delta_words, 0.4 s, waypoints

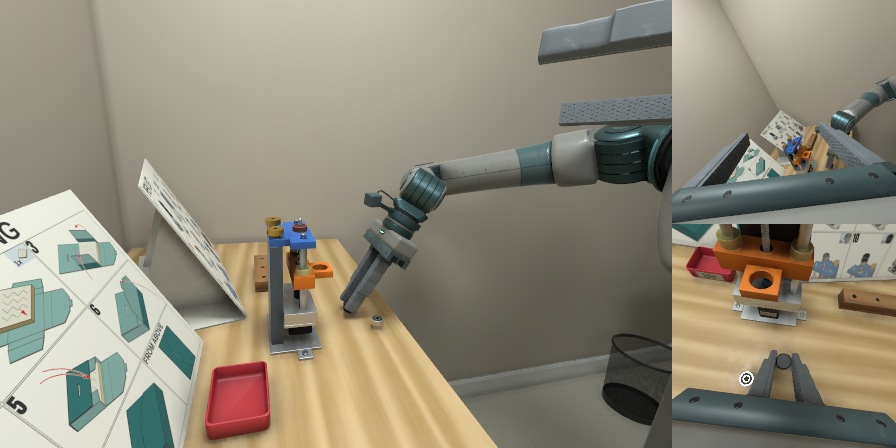R 41 331 592, -50 86 -12, -24 0 97, 27. L 216 -47 335, -74 7 66, 65 32 69, 128. Base. Camera 358, 1 28 96, 100 -4 0

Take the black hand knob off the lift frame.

R right 1 down 9 near 1 tipaway 0 close 27 L right 0 tipaway 0 B500500500
